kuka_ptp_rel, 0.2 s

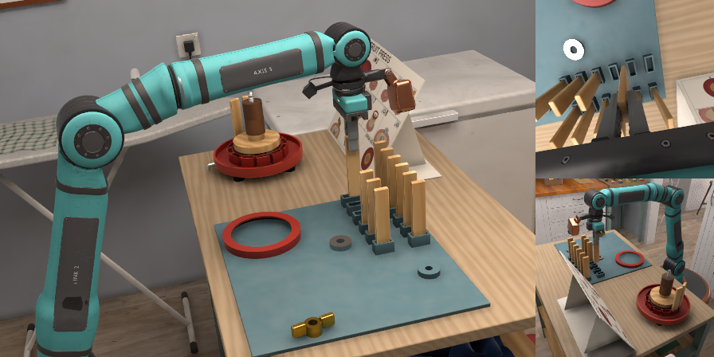R joints -12 12 76 0 92 8, 761 153 194, 0 0 -100, -7 100 0, 10. Base. Camera 486 -1266 820, 5 90 -43, 99 -11 -11

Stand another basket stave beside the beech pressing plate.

PTP_REL {A1 -4.29, A2 -0.01, A3 -0.40, A4 -0.11, A5 0.44, A6 7.62}
GRIP(0.2)
